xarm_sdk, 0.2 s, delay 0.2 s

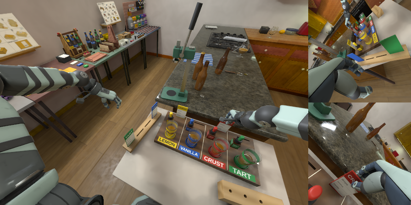R 570 -292 127, 9 0 -100, 97 -21 9, 3, tips 12 32 105, 20 48 106, 5 48 106, -8 36 47. L 488 329 188, -1 0 -100, -35 94 0, 37, tips 13 -15 104, 20 -64 105, 5 -64 105, -9 -34 55. Base. Camera 134 18 640, 68 16 -71, 22 -98 0
right.set_servo_cartesian([569.6, -292.5, 126.9, 174.8, -1.0, 77.6])
right.set_gripper_position(28)
right.move_thumb(12.3, 32.5, 104.6)
right.move_index(19.7, 47.9, 105.7)
right.move_middle(4.9, 47.6, 105.7)
right.move_ring(-8.5, 36.4, 46.8)
left.set_servo_cartesian([488.0, 328.8, 187.7, 179.8, -0.3, -159.7])
left.set_gripper_position(390)
left.move_thumb(12.7, -14.5, 104.4)
left.move_index(19.8, -64.3, 105.2)
left.move_middle(4.9, -64.0, 105.0)
left.move_ring(-8.5, -34.1, 54.9)
base.move(0.0, 0.0, 0.0)

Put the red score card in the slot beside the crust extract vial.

right.set_servo_cartesian([569.7, -292.5, 127.0, 174.8, -1.0, 77.6])
right.set_gripper_position(269)
right.move_thumb(12.3, 19.7, 104.3)
right.move_index(19.5, 58.9, 105.4)
right.move_middle(4.9, 60.0, 105.4)
right.move_ring(-8.5, 34.4, 51.8)
left.set_servo_cartesian([488.2, 328.9, 187.6, 179.8, -0.3, -159.7])
left.set_gripper_position(391)
left.move_thumb(13.2, -14.8, 104.5)
left.move_index(19.4, -64.1, 105.5)
left.move_middle(4.8, -63.2, 105.0)
left.move_ring(-8.5, -34.2, 54.6)
base.move(-0.2, -0.2, 0.0)
